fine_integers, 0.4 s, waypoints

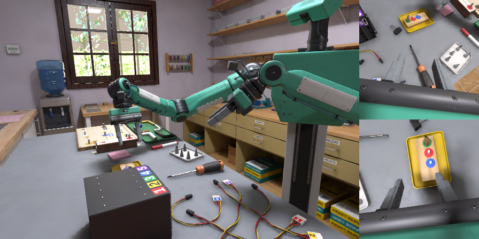R 601 -582 102, 29 42 -86, 80 -60 -2, 59. L 563 -279 197, 20 -74 -64, -96 -26 1, 50. Camera 1181 -59 347, -86 -47 -22, -47 88 -2
60106,-58178,10169,-25119,-12474,-6715,5884,56337,-27862,19656,19578,-14878,9029,4985

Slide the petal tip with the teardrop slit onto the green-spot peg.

57589,-57243,12800,-25088,-12471,-6700,7984,56315,-27862,19685,19569,-14884,9019,4985
